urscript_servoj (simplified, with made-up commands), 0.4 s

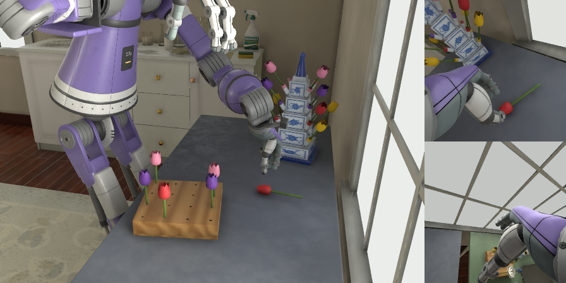R joints 105 64 -53 84 -115 92 -154, 538 -430 527, 0 0 -100, 97 -26 0, 96, tips 15 -12 123, 21 106 124, 4 106 125, -13 107 122. L joints 59 -1 -52 60 10 -107 128, 497 41 90, 0 -17 -99, -6 -98 17, 37, tips 15 -21 124, 24 -72 125, 6 -73 125, -10 -41 66. Torso joints 495. Base. Camera 836 -944 622, -43 81 -40, 88 47 1
right: servoj([1.8289, 1.1127, -0.9186, 1.4611, -2.0050, 1.6111, -2.6834])
right: rq_move(0)
right: set_thumb([0.015, -0.012, 0.123])
right: set_index([0.021, 0.106, 0.124])
right: set_middle([0.004, 0.106, 0.125])
right: set_ring([-0.013, 0.107, 0.122])
left: servoj([1.0274, -0.0239, -0.9161, 1.0485, 0.1670, -1.8605, 2.2306])
left: rq_move(157)
left: set_thumb([0.015, -0.021, 0.124])
left: set_index([0.024, -0.072, 0.125])
left: set_middle([0.006, -0.073, 0.125])
left: set_ring([-0.010, -0.041, 0.066])
set_torso([0.495])
set_base([0.000, 0.000, 0.0000])

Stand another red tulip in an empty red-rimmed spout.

right: servoj([1.8275, 1.1133, -0.9191, 1.4617, -2.0047, 1.6103, -2.6829])
left: servoj([1.0332, -0.0221, -0.9856, 0.9734, 0.2502, -1.8007, 2.3249])
left: set_middle([0.006, -0.072, 0.125])
left: set_ring([-0.010, -0.041, 0.067])
